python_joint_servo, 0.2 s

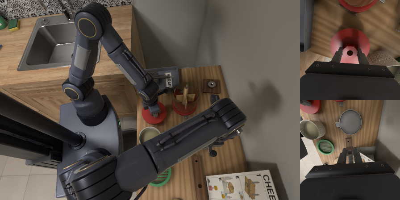R joints -12 34 1 71 -20 81 -63, 539 -167 258, 0 0 -100, 99 -17 0, 21. L joints -24 38 -2 118 -31 36 58, 372 77 59, 0 0 -100, 15 -99 0, 46. Torso joints 505. Base. Camera 373 -289 886, -1 46 -89, 97 -20 -11
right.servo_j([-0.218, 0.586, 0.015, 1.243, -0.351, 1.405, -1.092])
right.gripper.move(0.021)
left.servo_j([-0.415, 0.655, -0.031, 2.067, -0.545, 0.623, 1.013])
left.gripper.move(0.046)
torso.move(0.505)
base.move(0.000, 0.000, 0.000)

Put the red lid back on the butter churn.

right.gripper.move(0.000)
left.servo_j([-0.471, 0.534, -0.047, 2.036, -0.436, 0.768, 1.209])
left.gripper.move(0.036)
